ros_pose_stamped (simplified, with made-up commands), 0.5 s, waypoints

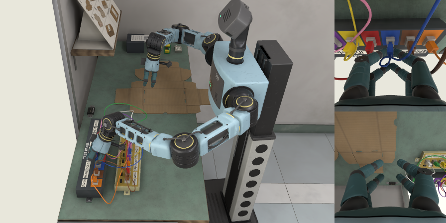R 376 -232 184, 15 -2 -99, 11 99 -1, 28, tips 18 -22 131, 19 22 131, -19 22 131, -19 -22 131. L 636 163 96, 43 -5 -90, 13 99 1, 5, tips 18 10 129, 19 -10 130, -19 -4 128, -19 5 129. Base. Camera 503 1174 1173, -12 -76 -64, -99 13 4
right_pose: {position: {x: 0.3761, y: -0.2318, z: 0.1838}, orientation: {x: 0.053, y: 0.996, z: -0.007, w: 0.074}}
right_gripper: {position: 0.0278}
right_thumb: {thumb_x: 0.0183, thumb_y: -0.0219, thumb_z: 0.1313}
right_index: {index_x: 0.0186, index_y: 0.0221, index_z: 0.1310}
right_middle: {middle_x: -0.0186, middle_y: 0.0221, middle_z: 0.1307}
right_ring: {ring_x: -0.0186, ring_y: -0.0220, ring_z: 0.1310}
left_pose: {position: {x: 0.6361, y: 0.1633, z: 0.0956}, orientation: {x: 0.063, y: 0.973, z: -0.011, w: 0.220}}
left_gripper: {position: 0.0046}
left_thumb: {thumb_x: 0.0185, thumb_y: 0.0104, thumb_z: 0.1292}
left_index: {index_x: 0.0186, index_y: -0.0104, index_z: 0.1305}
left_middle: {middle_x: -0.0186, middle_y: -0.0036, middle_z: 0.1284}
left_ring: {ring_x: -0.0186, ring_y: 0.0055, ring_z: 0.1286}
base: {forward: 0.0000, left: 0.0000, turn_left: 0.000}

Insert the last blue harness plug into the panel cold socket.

right_pose: {position: {x: 0.3771, y: -0.2323, z: 0.1833}, orientation: {x: 0.053, y: 0.996, z: -0.007, w: 0.073}}
right_gripper: {position: 0.0271}
right_thumb: {thumb_x: 0.0183, thumb_y: -0.0220, thumb_z: 0.1314}
right_index: {index_x: 0.0186, index_y: 0.0216, index_z: 0.1312}
right_middle: {middle_x: -0.0186, middle_y: 0.0222, middle_z: 0.1306}
right_ring: {ring_x: -0.0186, ring_y: -0.0216, ring_z: 0.1309}
left_pose: {position: {x: 0.6361, y: 0.1633, z: 0.0836}, orientation: {x: 0.063, y: 0.974, z: -0.011, w: 0.219}}
left_gripper: {position: 0.0000}
left_thumb: {thumb_x: 0.0185, thumb_y: -0.0185, thumb_z: 0.1100}
left_index: {index_x: 0.0186, index_y: 0.0326, index_z: 0.0935}
left_middle: {middle_x: -0.0186, middle_y: 0.0330, middle_z: 0.0945}
left_ring: {ring_x: -0.0186, ring_y: -0.0322, ring_z: 0.0957}
base: {forward: -0.0003, left: -0.0005, turn_left: 0.000}
